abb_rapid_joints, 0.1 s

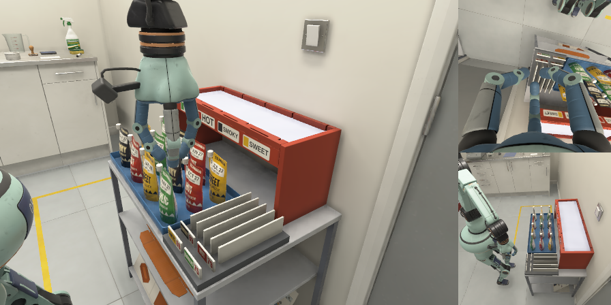R joints 46 15 112 5 49 -120, 303 -313 368, 0 0 -100, 34 94 0, 21, tips 0 -18 146, 16 9 146, -16 9 147. Torso joints 306. Base. Camera 128 -692 571, 55 71 -44, 80 -60 2
MoveAbsJ [46.4,15.2,111.6,5.4,49.3,-119.7], vmax, fine, tool0;
g_MoveTo 20.5;
Set_thumb [0.0,-18.4,146.4];
Set_index [15.5,8.9,146.1];
Set_middle [-16.0,9.2,146.7];
Set_torso [306.1];
Set_base [0.0,0.0,0.0];

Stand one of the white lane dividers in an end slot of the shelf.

MoveAbsJ [46.7,15.2,111.6,5.6,49.4,-120.2], vmax, fine, tool0;
g_MoveTo 21.0;
Set_thumb [0.0,-18.5,146.4];
Set_index [15.9,9.0,146.2];
Set_middle [-16.5,9.0,146.3];
Set_base [12.2,11.1,-0.2];
